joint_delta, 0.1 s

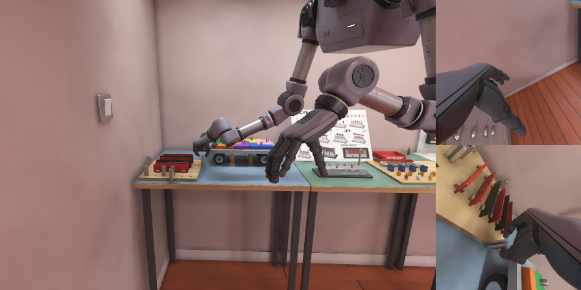R joints 5 8 61 -51 -46 49, 470 -455 54, -11 -49 -87, 89 -43 13, 13, tips 15 27 124, 22 65 126, 5 44 74, -11 40 66, -27 38 59. L joints -22 7 134 1 -76 0, 340 301 222, -1 9 -100, -100 4 2, 96, tips 15 12 123, 26 -105 124, 5 -106 125, -16 -106 122, -40 -102 103. Torso joints 649. Base. Camera 590 784 415, -15 -96 -24, -99 16 0

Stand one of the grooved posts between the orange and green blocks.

R505506470487519525501t500500500i500501500m500500500r500500500l500500500 B500500500
